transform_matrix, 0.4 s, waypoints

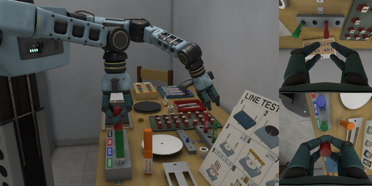R 481 -72 214, 0 0 -100, 88 48 0, 0, tips 19 -1 128, 19 7 131, -19 0 127, -19 -6 132. L 657 325 155, 35 25 -90, -58 82 0, 26, tips 19 21 131, 19 -21 131, -19 -21 131, -19 20 131. Base. Camera 865 -627 487, -47 84 -29, 88 48 -2
right matrix: -0.481 0.877 0.003 0.481 0.877 0.481 0.000 -0.072 -0.001 0.003 -1.000 0.214; gripper: 0.000; thumb: 0.019 -0.001 0.128; index: 0.019 0.007 0.131; middle: -0.019 0.000 0.127; ring: -0.019 -0.006 0.132
left matrix: -0.738 -0.577 0.350 0.657 -0.522 0.817 0.246 0.325 -0.428 -0.001 -0.904 0.155; gripper: 0.026; thumb: 0.019 0.021 0.131; index: 0.019 -0.021 0.131; middle: -0.019 -0.021 0.131; ring: -0.019 0.020 0.131
base: 0.000 0.000 0.000

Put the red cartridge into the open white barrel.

right matrix: -0.481 0.877 0.003 0.481 0.877 0.481 0.001 -0.072 -0.001 0.003 -1.000 0.214; thumb: 0.018 0.032 0.099; index: 0.019 -0.042 0.074; middle: -0.019 -0.041 0.078; ring: -0.019 0.043 0.070
left matrix: -0.738 -0.577 0.350 0.657 -0.522 0.816 0.246 0.327 -0.428 -0.001 -0.904 0.120; middle: -0.019 -0.020 0.131; ring: -0.019 0.020 0.130
